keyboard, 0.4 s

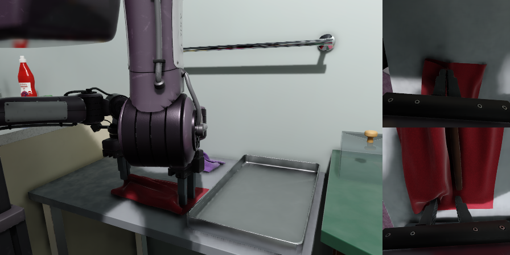R -26 367 694, -3 100 -6, 47 7 88, 34. L -212 337 788, 0 100 0, 47 0 88, 3. Base. Camera 1104, -1 25 97, 100 4 0

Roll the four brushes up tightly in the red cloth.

R> a3 f2 s7 x8
